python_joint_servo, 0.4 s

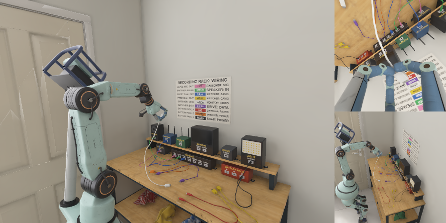R joints -10 -21 105 -10 48 -11, 429 44 414, 63 1 -77, 70 41 58, 5, tips 0 1 132, 15 8 132, -12 6 131. Torso joints 233. Base. Camera -327 -722 628, 72 68 -15, 68 -73 -5
arm.servo_j([-0.180, -0.371, 1.831, -0.174, 0.844, -0.192])
arm.gripper.move(0.005)
arm.move_thumb(0.000, 0.001, 0.132)
arm.move_index(0.015, 0.008, 0.132)
arm.move_middle(-0.012, 0.006, 0.131)
torso.move(0.233)
base.move(0.000, 0.000, 0.000)

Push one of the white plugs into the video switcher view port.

arm.servo_j([-0.197, -0.191, 1.812, -0.172, 0.817, -0.159])
arm.gripper.move(0.000)
arm.move_thumb(0.000, 0.004, 0.130)
arm.move_index(0.011, 0.006, 0.130)
arm.move_middle(-0.009, 0.005, 0.130)
